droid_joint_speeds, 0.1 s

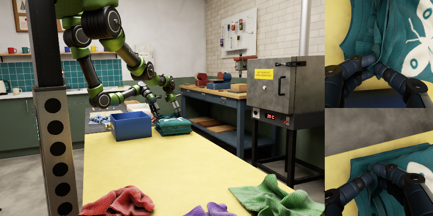R joints -36 53 31 0 -53 142, 685 149 905, 19 -36 -91, -40 -88 26, 0, tips 0 -14 143, 12 0 145, -12 0 145. L joints 15 11 93 64 -105 81, 553 191 904, 21 -37 -90, -13 -93 35, 0, tips 0 0 144, 12 -14 146, -12 -13 146. Torso joints 661. Base. Camera -231 -1195 1227, 50 85 -17, 86 -51 -4

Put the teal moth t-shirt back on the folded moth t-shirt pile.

[-0.01, 0.02, -0.05, -0.03, 0.06, 0.02, 1.00, 0.000, 0.000, 0.000, 0.000, 0.000, 0.000, 0.000, 0.000, 0.000, 0.03, 0.02, -0.04, 0.00, -0.02, -0.03, 1.00, 0.000, 0.000, 0.000, 0.000, 0.000, 0.000, 0.000, 0.000, 0.000, 0.000, 0.000, 0.000, 0.00]
